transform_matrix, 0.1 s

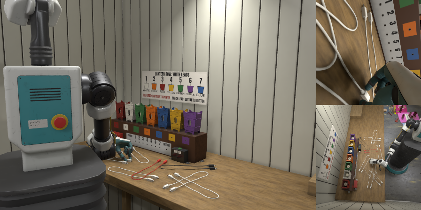R 467 -449 14, -47 -28 -84, 51 -86 1, 11, tips 14 28 124, 15 64 126, 6 44 74, -10 40 66, -21 39 59. Base. Camera -941 58 530, 89 -44 -14, -44 -90 0
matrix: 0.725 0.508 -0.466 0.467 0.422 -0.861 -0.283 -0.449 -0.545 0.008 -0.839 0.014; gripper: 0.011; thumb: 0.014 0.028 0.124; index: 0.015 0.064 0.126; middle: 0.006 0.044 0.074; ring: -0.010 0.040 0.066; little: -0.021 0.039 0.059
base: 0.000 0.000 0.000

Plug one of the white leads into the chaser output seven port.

matrix: 0.723 0.509 -0.467 0.466 0.425 -0.861 -0.280 -0.449 -0.545 0.004 -0.839 0.011; gripper: 0.002; thumb: 0.015 0.033 0.124; index: 0.016 0.057 0.126; middle: 0.006 0.044 0.075; ring: -0.010 0.040 0.065
